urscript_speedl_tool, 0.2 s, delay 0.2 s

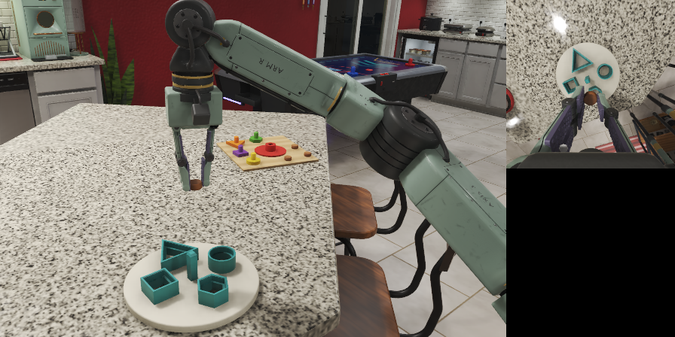R -91 296 676, -1 100 0, 96 1 26, 21. Base. Camera 514, 1 38 92, 100 -2 0

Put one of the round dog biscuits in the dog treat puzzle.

speedl(in_tool([0.000, 0.000, 0.000, 0.00, 0.00, 0.00]), a=5)
rq_move(216)
set_base([0.044, 0.036, -0.02])
